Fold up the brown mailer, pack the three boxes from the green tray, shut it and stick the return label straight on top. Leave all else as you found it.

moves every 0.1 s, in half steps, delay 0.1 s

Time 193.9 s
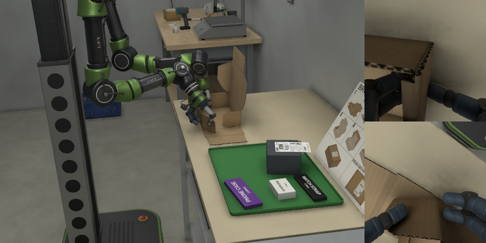C522 R513684689517599502428511568044t500469630i512530630m488530631e418631654 L519690755514598485492516598002t500508624i512489630m488489629e429629765

R515490530488420501500
R512490541488424499500
R501494554492448499500
R488496563496472500500m500499500
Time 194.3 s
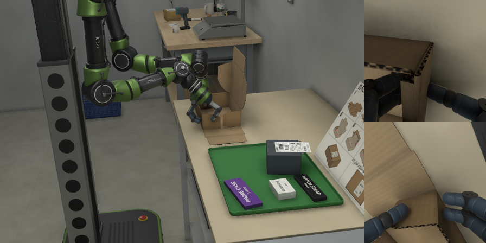C522 R515683694515599501405514527044t500469630i512530630m488530631e417631654 L519690755514598485492516598002t500508623i512489630m488489629e429629765

R470500561
R459502552t500500499
R467502531
Rt500500499
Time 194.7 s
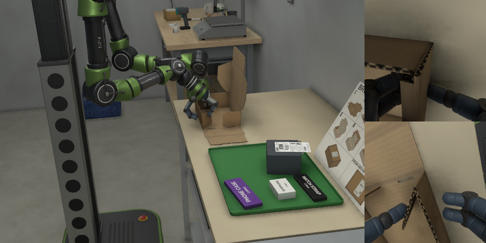C522 R511682704515599501402515515043t500469630i512530630m488530631e418631653 L519690755514598485492516598002t500508623i512489630m488489629e429629765

hold
hold
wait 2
Rt500500501
hold
